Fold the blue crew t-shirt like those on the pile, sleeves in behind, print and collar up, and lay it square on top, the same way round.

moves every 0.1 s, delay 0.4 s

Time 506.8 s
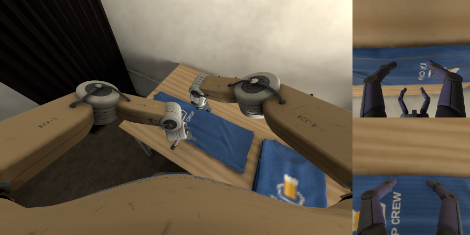C558 R543652365525588540585500448065t500459646i500540647e555560302 L516652319522591536415500553066t500542646i500459646e452564301 E500557

R500507497 L500507498
R500506498 L499507498
R501505498 L499506499
R500503498 L499504499
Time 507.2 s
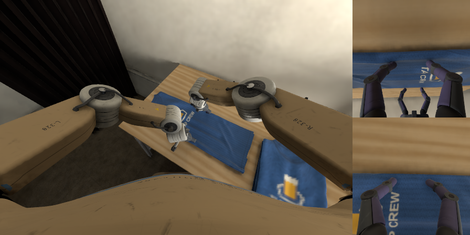C558 R544656364525588540585500448065t500459646i500540647e554562301 L517656319522591536415500553066t500542646i500459646e453566300 E500557

R500503497e494511494 L500503499
R501503497t500499500e496510495 L500503500
Re497506497
R501503497 Lt500499500i500499501
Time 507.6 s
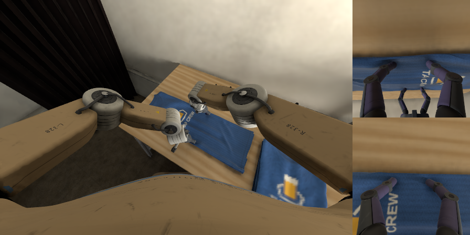C558 R544660364525588540585500448065t500459646i500540647e551566299 L517660319522591536415500553066t500542646i500459646e453568299 E500557

hold
Rt500498500
Rt500503500i500496500 Lt500497500i500505500
Rt500507499i500489499 Lt500492499i500512499
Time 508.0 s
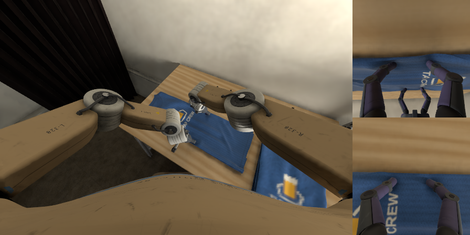C558 R544660365525588540585500448065t500459646i500541646e550568298 L517660320522591536415500553066t500542646i500460646e454569300 E500557

Rt500512499i500483498 Lt500487499i500519498
Rt500511499 Lt500488499i500517498
Rt500510499i500488499 L499502498t500491499
Rt500507500i500494500 Lt500494500i500505500
Rt500504500i500498501 Lt500497500i500501501
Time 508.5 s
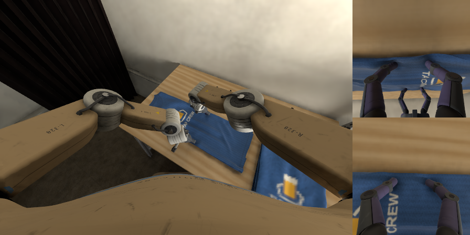C558 R544660365525588541585500448058t500462645i500537645e550568298 L517661320523591536415500553057t500538645i500465645e454569300 E500557

Rt500499501i500504502 Lt500502501i500495502
Rt500494501i500509502 Lt500506501i500490502
Rt500493501i500510502 Lt500507501i500488502
Rt500492501i500511502 Lt500507501i500487502
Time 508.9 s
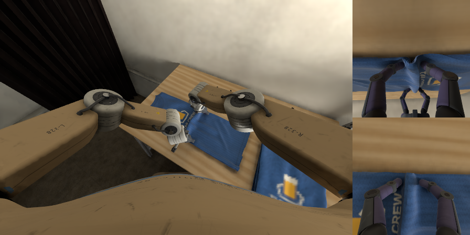C558 R543661365524588541585501448036t500472645i500524644e550568298 L517661320522591536415500553034t500528645i500478644e454569299 E500557

Rt500493502i500511502 Lt500506501i500488502
Rt500494502i500511502 Lt500506501i500489502
Rt500494502i500510502 Li500490502
Rt500498501i500503502 Lt500499501i500502501
Rt500504500i500493500 Lt500492499i500511499
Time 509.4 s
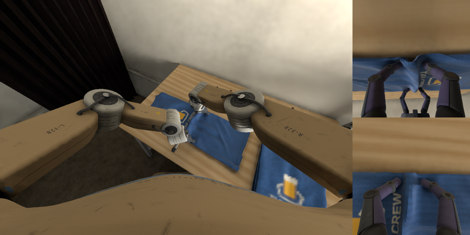C558 R543660365525588541585500448044t500468645i500529645e550568298 L517661320522591536415500553046t500533645i500471645e454569300 E500557

Rt500509498i500486498 Lt500485498i500521496
Rt500513497i500481496 Lt500483496i500524494
Rt500516496i500479494 Lt500487497i500517496
Rt500510499i500489498 Lt500493500i500506500
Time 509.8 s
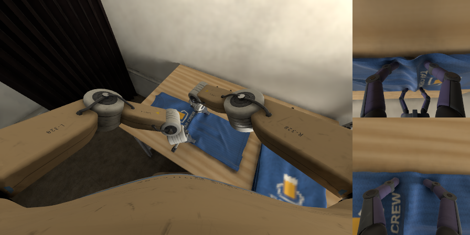C558 R543660365525588541585500448053t500465646i500534646e550568298 L517660320523590536415500553054t500536646i500466646e454569300 E500557

Rt500505501i500497501 Lt500498501i500499502
Rt500500501i500502502 Lt500501502i500497502
Rt500496502i500507503 Lt500505502i500492503
Rt500492502i500512503 Lt500509502i500486503
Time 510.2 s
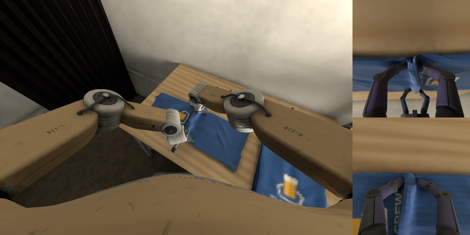C558 R543661365524588541585501448024t500477643i500517643e550568298 L517661320522591536415500553015t500519642i500488642e454569299 E500557

Rt500491502i500514503 Lt500510502i500485503
Rt500490503i500514503 Lt500511502i500486502
Rt500490503i500513503 Lt500509502i500488502
Rt500491503i500511503 Lt500508502i500489502
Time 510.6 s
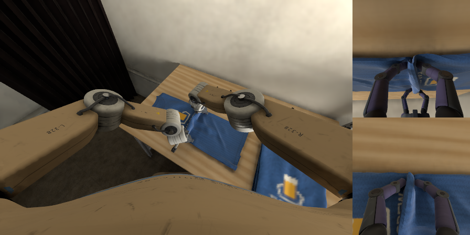C558 R543661365524588541585501448018t500480644i500515643e550568298 L517661320522591536415500553016t500519644i500486644e454569299 E500557

Rt500492502i500510502 Li500490502
Rt500501500i500499500 Lt500499500i500502501
Rt500506499i500491499 Lt500490498i500515497
Rt500511497i500484496 Lt500482495i500526492
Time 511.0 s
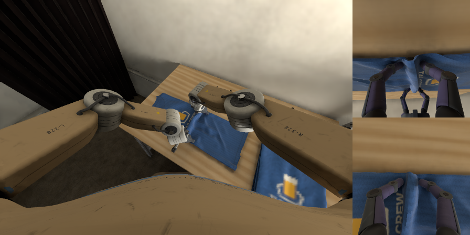C558 R543660365525588541585500448035t500474645i500525645e550568298 L517661320522591536415500553037t500528645i500474645e454569300 E500557

Rt500514496i500481494 Lt500480494i500528490
Rt500509498i500489497 Lt500489497i500514496
Rt500503501i500497501 Lt500496500i500503501
Rt500500502i500501502 Lt500498501i500501502
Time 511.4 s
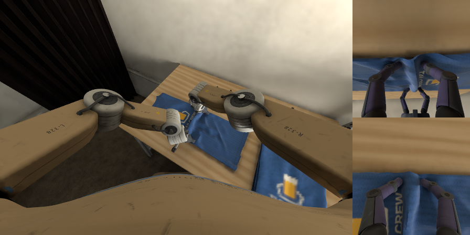C558 R543660365525588541585500448037t500473646i500526646e550568298 L517660320522591536415500553036t500527645i500475645e454569300 E500557

Rt500496502i500505503 Lt500502502i500495503
Rt500492502i500510503 Lt500508503i500488504
Rt500491502i500511503 Lt500510502i500486503
Rt500491503i500511503 Lt500511502i500486503
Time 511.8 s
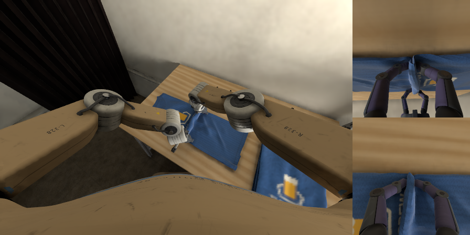C558 R543661365524588541585501448012t500484643i500512642e550568298 L517661320522591536415500553007t500515643i500491642e454569299 E500557

Rt500492503i500511503 Lt500510502i500488503
Rt500492503i500511503 Lt500508502i500489502
Rt500492503 Li500490502
Rt500500501i500499501 Lt500499500i500501500
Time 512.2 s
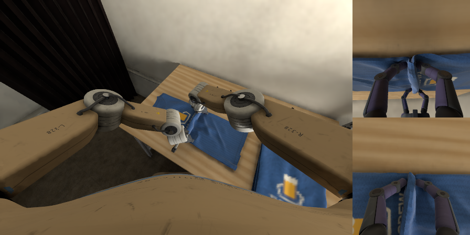C558 R543661365524588541585500448020t500481644i500517644e550568298 L517661320522591536415500553019t500519644i500484645e454569300 E500557

Rt500505499i500491498 Lt500491498i500515497
Rt500509497i500485496 Lt500482494i500526491
Lt500479492i500530487
Rt500504499i500495499 Lt500488496i500517493
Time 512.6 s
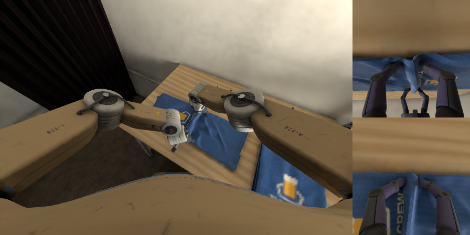C558 R543660365525588541585500448029t500477645i500523646e550568298 L517660320522591536415500553033t500526646i500476646e454569300 E500557

Rt500500501i500501501 Lt500495500i500507499
Lt500496500i500505500
Rt500498502i500504502 Lt500500501i500498501
Rt500496502i500507503 Lt500505502i500491503
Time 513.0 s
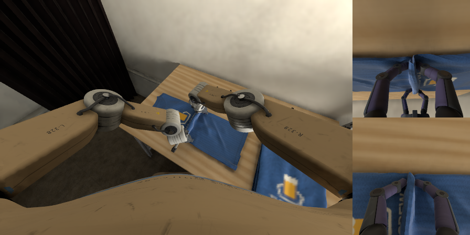C558 R543661365524588541585501448012t500484643i500512643e550568298 L517661320522591536415500553005t500514642i500492641e454569299 E500557

Ri500507503 Lt500507502i500488503
Rt500495502i500508502 Lt500507502i500489503
Rt500495502i500508502 Lt500507503i500490503
Rt500498501i500500501 Lt500501501i500499501
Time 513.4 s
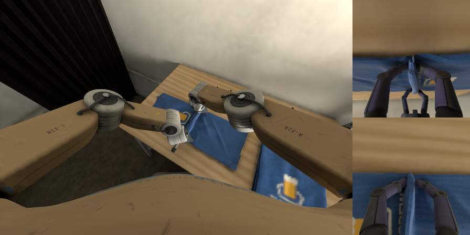C558 R543661365524588541585501448013t500483644i500513644e550568298 L517661320522591536415500553007t500514644i500491643e454569299 E500557

Rt500503500i500492499 Lt500495499i500508498
Rt500508497i500485495 Lt500490497i500516495
Rt500510497i500483494 Lt500489496i500517494
Rt500507498i500491497 Lt500494498i500510497
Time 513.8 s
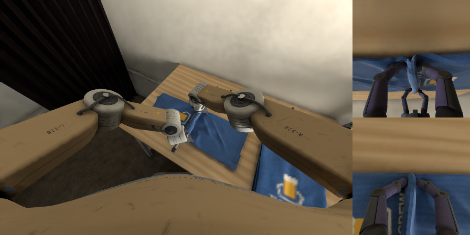C558 R543660365524588541585500448018t500482645i500517645e550568298 L517661320522591536415500553020t500519645i500483645e454569300 E500557

Rt500507498i500491497
Ri500492497 Lt500496499i500506498
Rt500512496i500484493 Lt500491497i500513495
Rt500514495i500481491 Lt500488495i500517492
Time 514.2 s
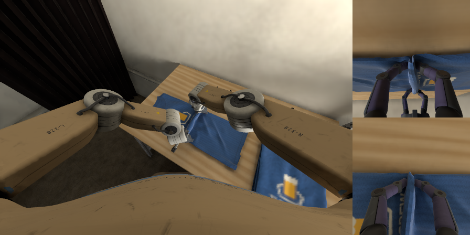C558 R543661365524588541585501448007t500486643i500509643e550568298 L517661320522591536415500553006t500513643i500491643e454569299 E500557

Rt500519491i500474485 Lt500481492i500525486
Rt500520490i500473484 Lt500480490i500527484
Rt500520490i500472484 Lt500480490i500527484
Lt500480490i500528484
hold
hold
Li500528483
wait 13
R502498496 L500497498
R502494496 L499493498
R502490497 L499489499
R501486498t500521490 L499487499
R501483498 L499485499t500480490
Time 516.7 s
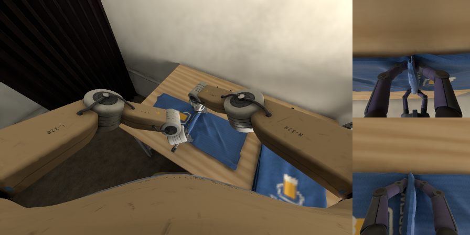C558 R543661365524588541585500448003t500488643i500507643e550568298 L517661320522591536415500553004t500512644i500492643e454569299 E500557

R500482498i500472483 L499483499
R500482498t500521489 L499483499
R500481499 L499482499
R500480499 L498481499
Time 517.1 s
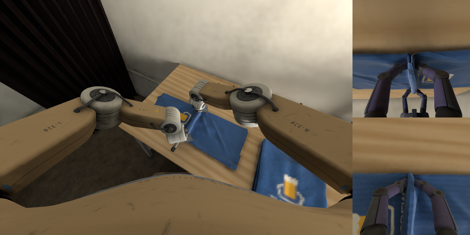C558 R543657364525588540585500448003t500488644i500507643e554565300 L516657319522591536415500553003t500512644i500492644e452567300 E500557

R500479498 L499480499e499487505
R500478499 L499479499e500486505
R500478499 L499478499e498487505
R499478499 L498478499e499487504
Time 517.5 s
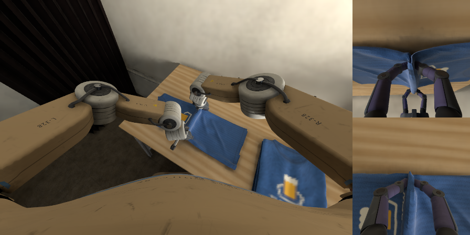C558 R543651364524588540585500448003t500488644i500507644e558559303 L516651319522591536415500553003t500511644i500492644e451564302 E500557

R499477499 L499478499
R500477498 L499478499
R500477499 L499478499
R499477499 L498477499
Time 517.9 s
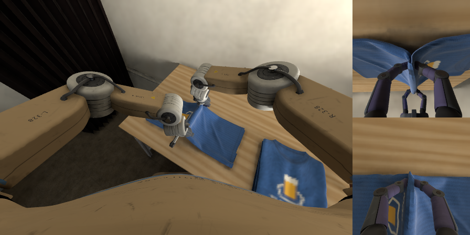C558 R543641365524588540585500448003t500488644i500507644e561553305 L516641319522591536415500553003t500511644i500492644e451558304 E500557

R499478499 L498478499e500481503
R500478499 L499478499e500475504
R500479499 L500479499e501474503
R500480498 L500480499e502474502
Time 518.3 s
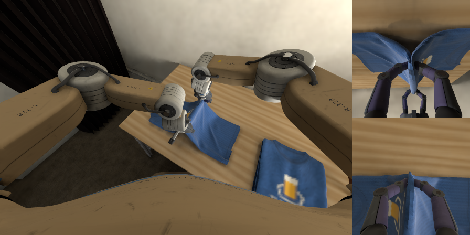C558 R543632365524588540585500448003t500488644i500507644e563547307 L515632319522591536415500553003t500511644i500492644e451552305 E500557

R499479499e494483500 L499480499e502474501
R499481499e493480499 L499481499e501476499
R499481499e494483498 L499481499e499482500
R500483498e495487499 L498484498e496489500
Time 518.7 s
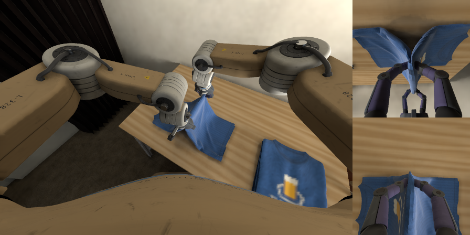C558 R543623365525588540585500448003t500488644i500507644e564541307 L515623319522591536415500553003t500511644i500492644e451543306 E500557

R500484499e496488498 L499485499e497489500
R500487499e496491498 L500487499e498490500
R500489498e496493499 L500488499e499489499
R499492498 L499493499e499492499
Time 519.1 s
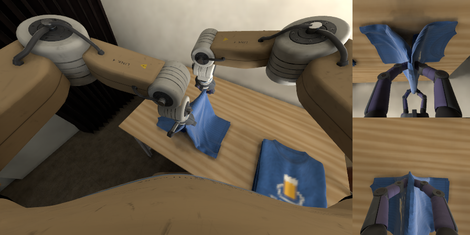C558 R542616365525588540585500448003t500488644i500507644e563534307 L515616320522591536415500553003t500512644i500492644e452533306 E500557

hold
hold
R500499499500501500500
hold
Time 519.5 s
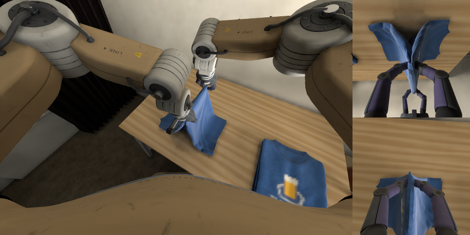C558 R542610366525588540585500448003t500488644i500507644e563528306 L515610320522591536415500553003t500511644i500492644e452527305 E500557

hold
R500498498
hold
R500498498 L500498498
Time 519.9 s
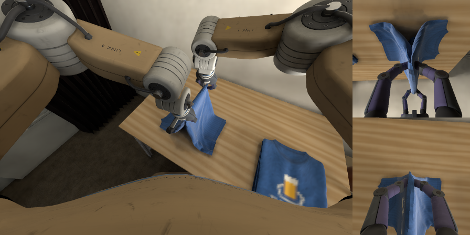C558 R542609366525588540585500447003t500488644i500507644e562528306 L515609320522591536415500553003t500511644i500492644e452526305 E500557

R500495498 L500495498
R500492498 L500492499
R501489498e498491498 L500489499
R501488498e498489498 L500488498e498489498
R500487498e498491498 L500487498e499486497
R500487497 L500487498e499486497
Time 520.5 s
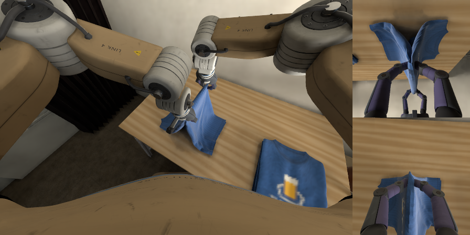C558 R542609366525588540585500447003t500488644i500507644e562528306 L515609319522591536415500553003t500511644i500492644e452526305 E500557

R501487498 L500487498e499488497
R501486498 L500486498
R501485498e498490497 L501485498
R501485498e497488496 L500485498t500479489
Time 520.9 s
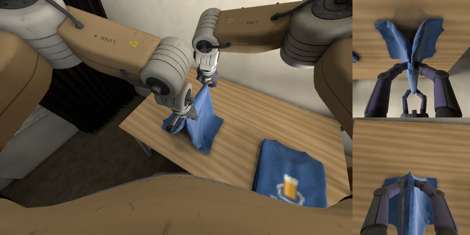C558 R542604365525588540585500447003t500488644i500507644e562523305 L515604320522591536415500553003t500511644i500492644e452522304 E500557

R500484498e496487495 L500485498
R500484498e496487495 L500485498e498489496
R500483498e497489496 L500484499e499483493
R501484498e498492497 L500484498e498484494
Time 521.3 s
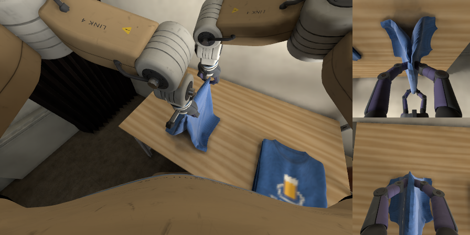C558 R543600365525588540585500447003t500488644i500507644e563519304 L515600319522591536415500553003t500511644i500492644e452517303 E500557

R501484498 L501484498
R500484498 L500484499
R500484498e496490495 L500484499
R500484498e495489494 L500484498
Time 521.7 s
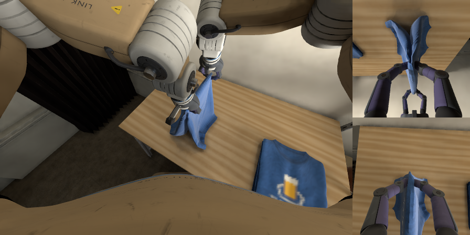C558 R543592365525588540585500447003t500488644i500507644e562513302 L515593319522591536415500553003t500511644i500492644e451511301 E500557

R500483498 L500483498e497488494
R500484498 L499484498e497484491
R501484498 L499484499e497486492
R501484498 L499484499
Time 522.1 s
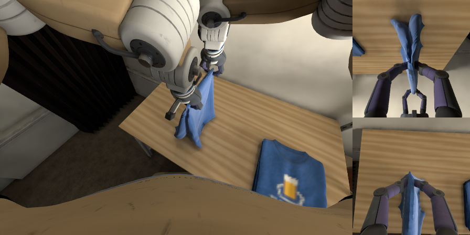C558 R543586365525588540585500447003t500488644i500507644e562509301 L516586319522591536415500553003t500511644i500492644e451506299 E500557

R501483498500501501500 L499484500501502500500
R502483498501503502500 L498483501501503501500
R504483497502504502500 L497483501501504502500
R505484497502505502500e500490494 L497484502502505503500
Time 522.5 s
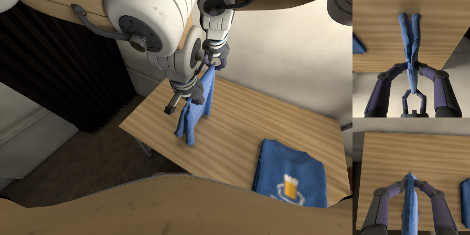C558 R544580365525588540585500447003t500488644i500507644e561504298 L516580319522591536415500553003t500511644i500492644e450500296 E500557

R505486497502506503500e500490494 L496485503502505504500
R505486496502506503500 L496486503503506504500
R505489496502506504500 L496490503503506503500
R505493496503506504500 L496492504503506503500
